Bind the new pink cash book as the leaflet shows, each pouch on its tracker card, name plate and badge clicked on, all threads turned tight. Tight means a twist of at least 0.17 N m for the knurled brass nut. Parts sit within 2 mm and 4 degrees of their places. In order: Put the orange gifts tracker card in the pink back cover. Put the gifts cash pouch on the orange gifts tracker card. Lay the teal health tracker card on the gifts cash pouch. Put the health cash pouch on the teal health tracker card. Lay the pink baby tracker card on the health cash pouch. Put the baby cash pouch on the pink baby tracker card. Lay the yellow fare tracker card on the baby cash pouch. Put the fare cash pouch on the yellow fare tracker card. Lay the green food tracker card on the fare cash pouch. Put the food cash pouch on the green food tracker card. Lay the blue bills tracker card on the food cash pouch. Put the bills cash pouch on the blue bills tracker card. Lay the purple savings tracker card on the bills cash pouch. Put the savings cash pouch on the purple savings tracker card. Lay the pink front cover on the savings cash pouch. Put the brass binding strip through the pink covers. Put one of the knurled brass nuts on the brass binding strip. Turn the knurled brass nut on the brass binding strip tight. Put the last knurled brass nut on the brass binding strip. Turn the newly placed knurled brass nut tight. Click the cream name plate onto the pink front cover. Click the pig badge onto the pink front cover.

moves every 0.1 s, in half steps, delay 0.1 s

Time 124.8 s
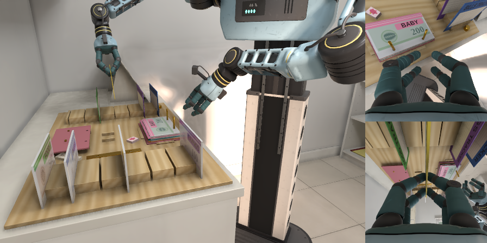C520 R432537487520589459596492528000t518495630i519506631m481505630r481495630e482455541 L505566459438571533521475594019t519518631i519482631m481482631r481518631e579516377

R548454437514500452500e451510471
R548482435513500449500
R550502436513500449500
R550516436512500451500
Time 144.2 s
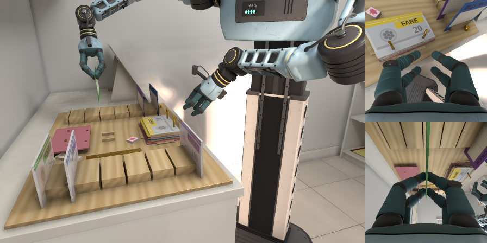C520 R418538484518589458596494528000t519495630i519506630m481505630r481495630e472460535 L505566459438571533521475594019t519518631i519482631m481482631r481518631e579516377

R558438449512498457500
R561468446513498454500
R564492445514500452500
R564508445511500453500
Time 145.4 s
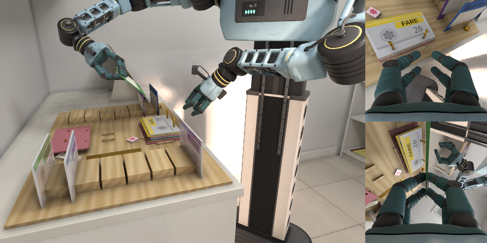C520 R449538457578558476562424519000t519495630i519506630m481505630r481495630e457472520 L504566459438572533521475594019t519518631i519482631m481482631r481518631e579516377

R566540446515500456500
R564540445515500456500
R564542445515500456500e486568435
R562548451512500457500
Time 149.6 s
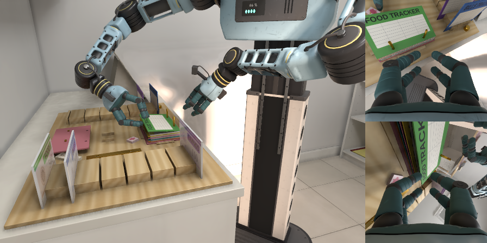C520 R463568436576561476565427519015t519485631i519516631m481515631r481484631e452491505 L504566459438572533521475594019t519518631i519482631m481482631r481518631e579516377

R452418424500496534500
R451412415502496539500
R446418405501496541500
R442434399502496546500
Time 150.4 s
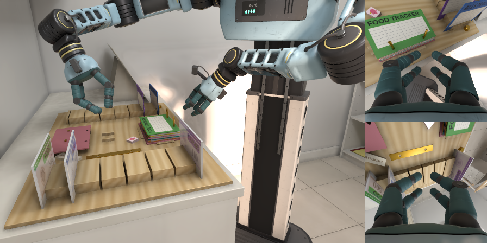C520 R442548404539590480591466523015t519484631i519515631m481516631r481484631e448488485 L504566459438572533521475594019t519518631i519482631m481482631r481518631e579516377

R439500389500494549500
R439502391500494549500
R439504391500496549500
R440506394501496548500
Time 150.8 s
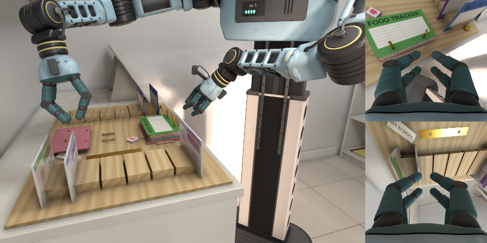C520 R432548387517597482596488526015t519484631i519515631m481516631r481484631e449488471 L504566459438572533521475594019t519518631i519482631m481482631r481518631e579516377

R449516408501496543500
R461530429502496535500
R478548457
R490560481499498513500
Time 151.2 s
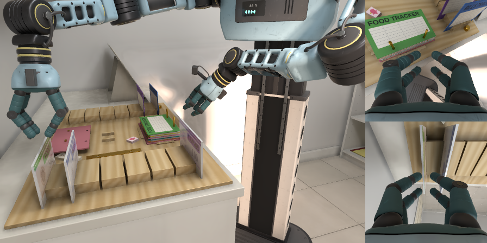C520 R422552372495598483595510528015t519484631i519515631m481516631r481484631e457488450 L505566459438571533521475594019t519518631i519482631m481482631r481518631e579516377

R500560496500500506500
R501550503
R504532501
hold
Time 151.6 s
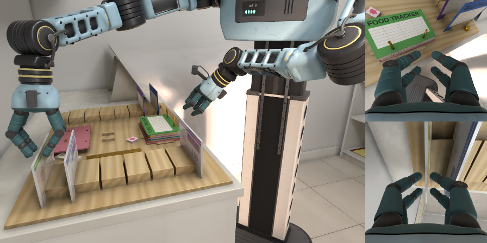C520 R421561371493598483595512529015t519484631i519515631m481516631r481484631e459490448 L504566459438572533521475594019t519518631i519482631m481482631r481518631e579516378

hold
hold
hold
Rt500505500i500495500m500495500r500504500
hold
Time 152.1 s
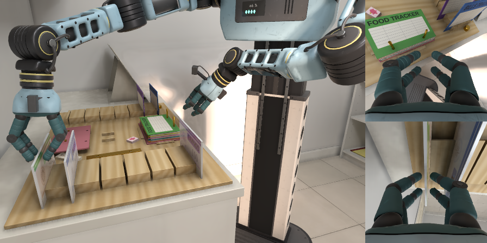C520 R421562371492598483595512529013t519485631i519515631m481515631r481485631e460491447 L504566459438572533521475594019t519518631i519482631m481482631r481518631e579516377

Rt500505500i500495500r500504500
Rt500505500i500495500m500495500r500504500
Rt500505500i500495500m500495500r500504500
Rt500505500i500495500r500504500
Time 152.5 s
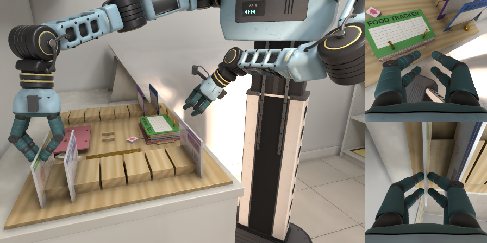C520 R421562371492598483595512529003t519491631i519510631m481510631r481489631e460491447 L505566459438572533521475594019t519518631i519482631m481482631r481518631e579516377

Rt500500499i500500499m500495500r500504500
Rt500508496i500488494m500490495r500510495
Rt500522486i500467478m500469479r500530480
Rt500533476i500455459m500457459r500543460
Rt500535472i500453452m500455452r500545454
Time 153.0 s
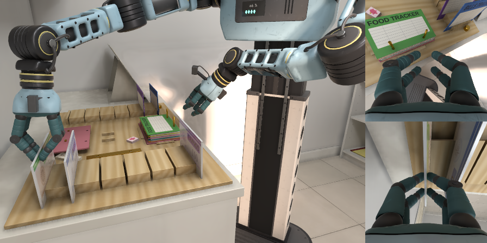C520 R421562371493598483595512529000t519494630i519506630m481506630r481493630e460491447 L505566459438572533521475594019t519518631i519482631m481482631r481518631e579516377

hold
R504494501m500456453
R504484501
R503468503
R501440503
R503412503500500500500
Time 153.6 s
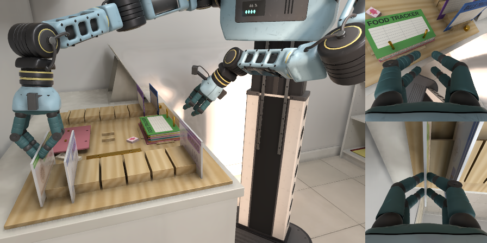C520 R421559371493598483595512529000t519494630i519506630m481505630r481493630e458490449 L504566459438571533521475594019t519518631i519482631m481482631r481518631e579516377

R507386509501500496500
R516374521504500489500
R527384540507500477500
R537404559510500468500
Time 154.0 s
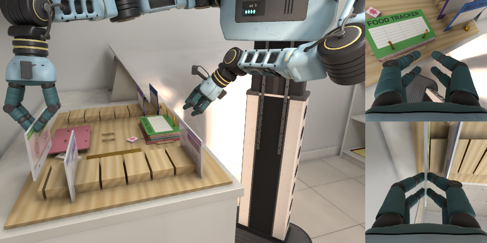C520 R422544372494598484595510528000t519494630i519507630m481506630r481493630e455484452 L504566459438571533521475594019t519518631i519482631m481482631r481518631e579516377

R545438573513498460500
R547470580515498454500
R550498581514498452500
R550514583514500452500
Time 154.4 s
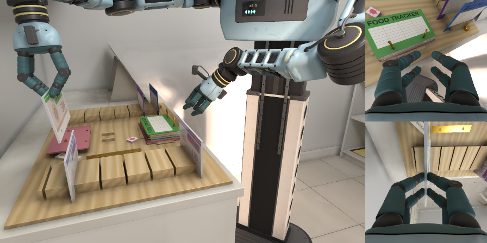C520 R429532383514598490595489529000t519494630i519507630m481506630r481493630e451480459 L505566459438571533521475594019t519518631i519482631m481482631r481518631e579516377

R552526584514500452500
R552532584516500453500
R552534584516500453500
R552536582516498453500
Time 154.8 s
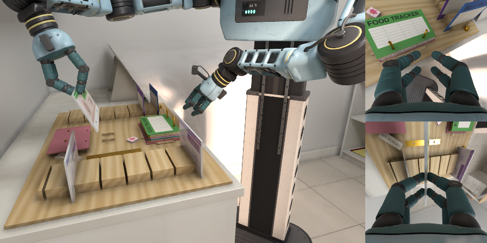C520 R438536398543590498588459526000t519494630i519507630m481506630r481493630e449485469 L504566459438572533521475594019t519518631i519482631m481482631r481518631e579516377

R552536582514498452500
R552536582514500452500
R552536584514500452500
R552538584514500452500
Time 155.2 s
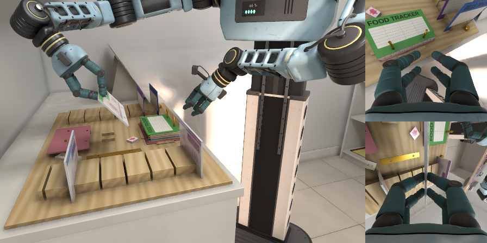C520 R445541410562578504576439523000t519494630i519507630m481506630r481493630e449489474 L505566459438572533521475594019t519518631i519482631m481482631r481518631e579516377

R552538584514500452500
R552538584516500453500
R552538584516500453500
R552538582516500453500
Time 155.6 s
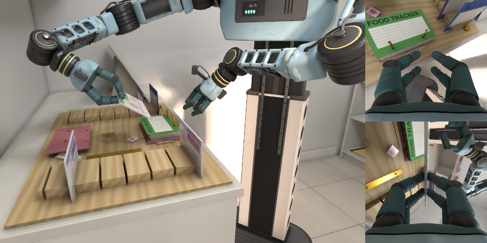C520 R454547424581558509556419517000t519494630i519507630m481506630r481493630e450494481 L505566459438572533521475594019t519518631i519482631m481482631r481518631e579516377

R552538582513500454500
R553538580513498454500t500534474r500544454
R546544571511498459500
R539550560510498468500e514532490
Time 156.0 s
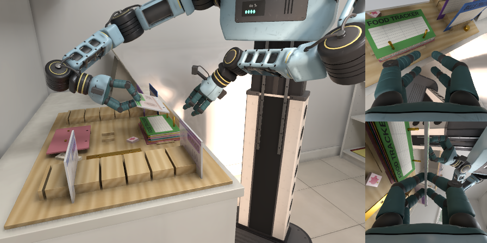C520 R464554439594530514529405509000t519494630i519507630m481506630r481493630e453502486 L505566459438572533521475594019t519518631i519482631m481482631r481518631e579516377

R527550540508500479500e510522478
R515542523504500489500e508516473
R507526509e505510476
hold
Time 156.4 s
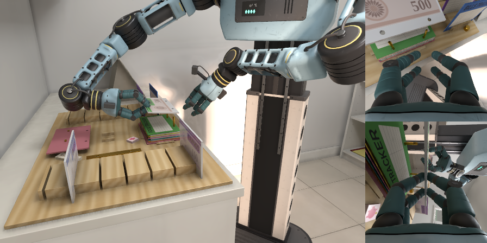C520 R468562446597517515517401505000t519494630i519507630m481506630r481493630e454505483 L505566459438572533521475594019t519518631i519482631m481482631r481518631e579516377

hold
hold
hold
R504500501499500504500
R504504500497500507500
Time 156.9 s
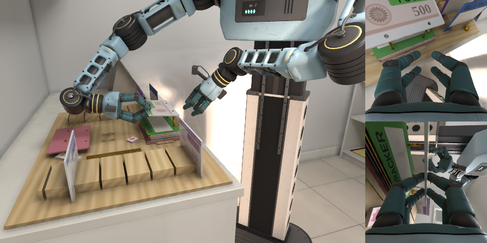C520 R468562446597517515517402505000t519494630i519507630m481506630r481493630e454505482 L505566459438572533521475594019t519518631i519482631m481482631r481518631e579516377

R506508500496502509500
R506510500496502511500
R506512502
R504512501498500506500
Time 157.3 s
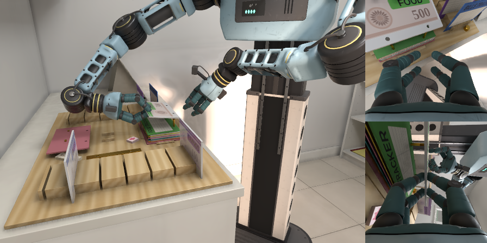C520 R468564446596522514522403507000t519494630i519507630m481506630r481493630e454504484 L505566459438572533521475594019t519518631i519482631m481482631r481518631e579516377

R504512501498500506500
R504512500496500509500
R504512500495500513500
R504510501494500515500
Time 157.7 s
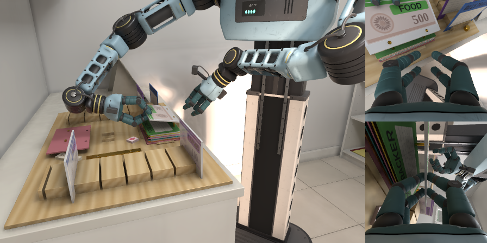C520 R468567446596526514525404508000t519494630i519507630m481506630r481493630e453504485 L504566459438572533521475594019t519518631i519482631m481482631r481518631e579516377

R504510501494500515500
R504510501496500516500
R504508501498500512500
hold
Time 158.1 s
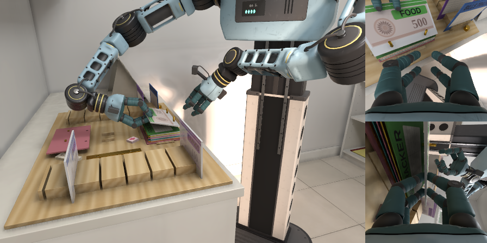C520 R469569446593535513533406511000t519494630i519507630m481506630r481493630e453502488 L505566459438571533521475594019t519518631i519482631m481482631r481518631e579516377

R502500501499500504500
hold
hold
hold
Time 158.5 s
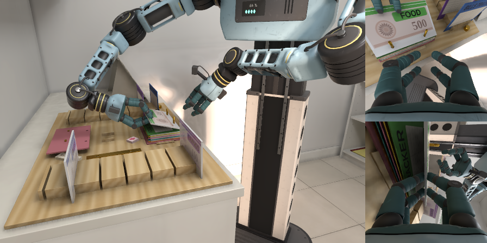C520 R469569446592536513535407512000t519494630i519507630m481506630r481493630e453502488 L505566459438571533521475594019t519518631i519482631m481482631r481518631e579516377

hold
Re508516507
Rt500533475i500454452m500456452e513526511
Re518534515
R502500501e520534514
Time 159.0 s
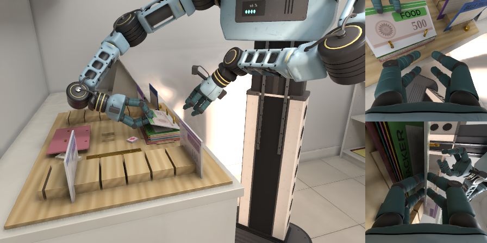C520 R469569446592537513535407512000t519494630i519507630m481506630r481493630e454505490 L505566459438572533521475594019t519518631i519482631m481482631r481518631e579516377

Re521534512
R502500501499500502500t500523486i500464473m500465473r500535474e519530512
R502498501498500510500t500506497i500490495m500490495r500510495e510512519
R504496501495500519500t500498500i500502500m500502500r500498500
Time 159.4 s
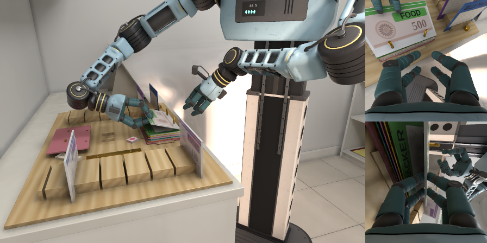C520 R469570446592537513536407512000t519494630i519507630m481506630r481493630e457509492 L505566459438572533521475594019t519518631i519482631m481482631r481518631e579516377

R504496501492500531500t500497500i500503500m500504500r500497500
R500494500489500539500t500494500i500506500m500507500r500495500
R488494498488500543500t500493500i500507500m500508500r500494500
R480488497488500543500r500494500
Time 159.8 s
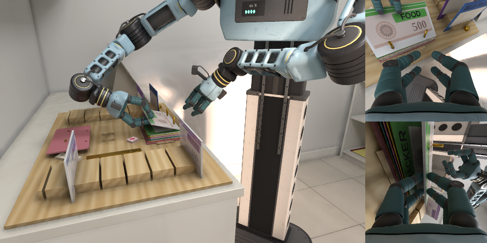C520 R468569446584553511551416516007t519489630i519511631m481511630r481488630e455504500 L504566459438572533521475594019t519518631i519482631m481482631r481518631e579516377

R483470511488502536500i500503500m500503500
R497448531488502532500r500499500
R514420554487502527500
R526404572486502527500t500500501m500500501r500501501
